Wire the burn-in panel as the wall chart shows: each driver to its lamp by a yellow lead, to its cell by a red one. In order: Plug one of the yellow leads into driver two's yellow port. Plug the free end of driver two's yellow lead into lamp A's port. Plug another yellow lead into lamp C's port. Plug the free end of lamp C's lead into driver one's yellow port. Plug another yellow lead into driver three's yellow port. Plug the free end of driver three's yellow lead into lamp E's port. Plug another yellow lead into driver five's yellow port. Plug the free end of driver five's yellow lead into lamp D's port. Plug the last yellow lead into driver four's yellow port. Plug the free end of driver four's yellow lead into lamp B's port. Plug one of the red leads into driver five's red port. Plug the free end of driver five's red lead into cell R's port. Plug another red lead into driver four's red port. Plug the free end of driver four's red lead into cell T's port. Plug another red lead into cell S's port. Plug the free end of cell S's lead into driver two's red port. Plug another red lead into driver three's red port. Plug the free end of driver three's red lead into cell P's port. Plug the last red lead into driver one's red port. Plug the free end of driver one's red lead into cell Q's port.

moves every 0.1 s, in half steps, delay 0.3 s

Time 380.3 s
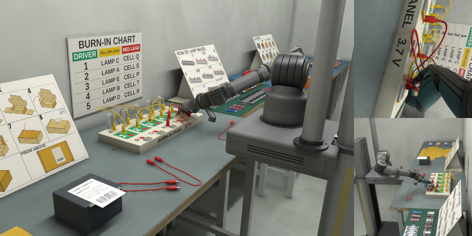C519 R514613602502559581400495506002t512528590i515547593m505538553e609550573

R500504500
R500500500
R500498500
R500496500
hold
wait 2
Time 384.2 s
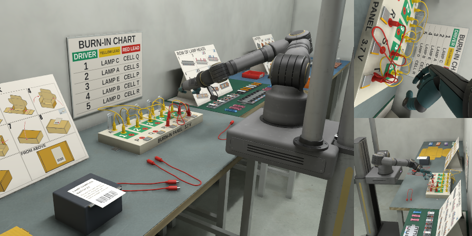C519 R514589597502559581400496506012t514522590i514557591m505537563e612534570

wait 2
R502500502496496500500
R504498502494490500500
R508498502488478501500e533470474
R514496501482470499500e536442460
R520496503478462497500e529414446
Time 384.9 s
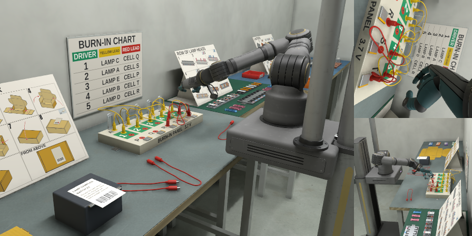C519 R514589597502559580400496505012t514522590i514557591m505537563e612533570

R524496503476460497500e511398441
R526498503474458495500e491396440
R526498503474458493500
R526498505474458491500
R526496505476458491500
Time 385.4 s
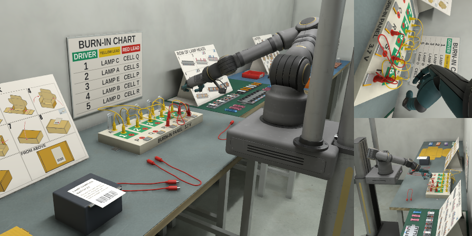C519 R516588597486569571401497484012t514522590i514557591m505537563e618521561

R524496505475458489500
R524498505477458487500
R524498505477458485500
R524498505479458485500
R524498503479458483500
